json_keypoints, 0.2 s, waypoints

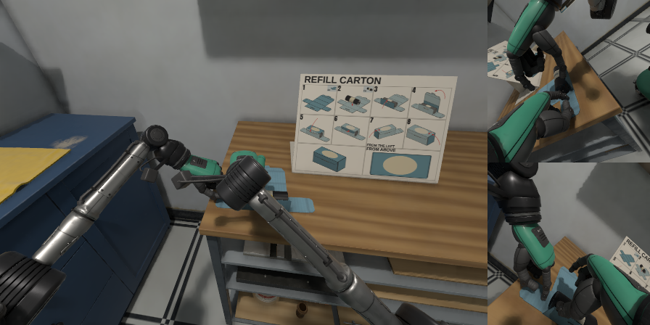R 550 63 76, 33 2 -94, 94 7 33, 40, tips 14 13 125, 15 92 125, 6 44 74, -10 40 66, -21 39 60. L 558 145 3, 2 -7 -100, -10 99 -8, 0, tips 33 -78 94, 28 -111 121, 6 -41 64, -10 -38 59, -22 -37 55. Base. Camera 175 10 428, 79 9 -61, 10 -99 -2
{"right": {"points": [511.1, 60.0, 189.4, 522.0, 60.6, 66.1, 578.7, 64.7, 85.9], "thumb": [13.9, 12.6, 124.5], "index": [15.3, 92.2, 125.1], "middle": [6.1, 43.5, 74.2], "ring": [-10.0, 40.2, 66.2], "little": [-21.5, 38.8, 59.7]}, "left": {"points": [555.4, 154.3, 123.1, 557.2, 155.4, 2.7, 559.1, 135.5, 4.2], "thumb": [32.9, -77.9, 94.5], "index": [28.4, -111.3, 121.0], "middle": [5.7, -40.5, 64.3], "ring": [-9.7, -37.6, 58.7], "little": [-21.9, -37.3, 55.0]}, "base": [0.0, 0.0, 0.000]}

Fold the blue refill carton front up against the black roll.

{"right": {"points": [543.5, 60.3, 187.1, 539.9, 60.0, 63.6, 597.3, 64.0, 76.0], "thumb": [16.0, 13.3, 124.5], "index": [14.8, 92.2, 125.1], "middle": [6.2, 43.5, 74.2], "ring": [-10.0, 39.7, 65.8], "little": [-21.2, 38.8, 59.6]}, "left": {"points": [555.5, 151.5, 114.3, 556.5, 156.8, -6.0, 558.3, 136.9, -5.2], "thumb": [32.7, -78.6, 93.9], "index": [30.2, -100.8, 124.6], "middle": [5.7, -40.2, 64.3], "ring": [-9.6, -38.1, 58.9], "little": [-21.6, -37.0, 55.2]}, "base": [-0.1, 0.1, 0.000]}
